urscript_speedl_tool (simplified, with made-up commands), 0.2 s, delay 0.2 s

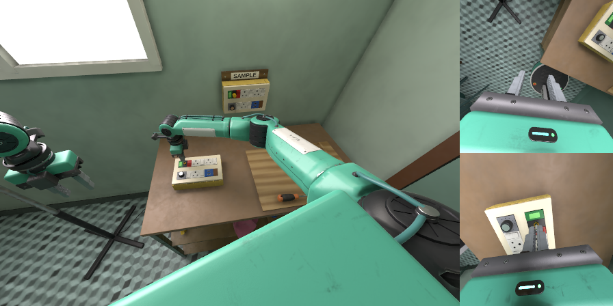R -238 604 494, 0 100 0, -11 0 99, 5. L -432 397 211, 0 100 -1, 92 1 40, 48. Base. Head -24 49. Camera 714, 0 75 66, 100 0 0

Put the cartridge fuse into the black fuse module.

right: speedl(in_tool([0.001, -0.002, 0.017, 0.00, 0.00, 0.00]), a=5)
right: rq_move(245)
left: speedl(in_tool([0.000, 0.000, 0.000, 0.00, 0.00, 0.00]), a=5)
left: rq_move(143)
set_base([0.000, 0.000, 0.00])
set_head([0.00, 0.00])
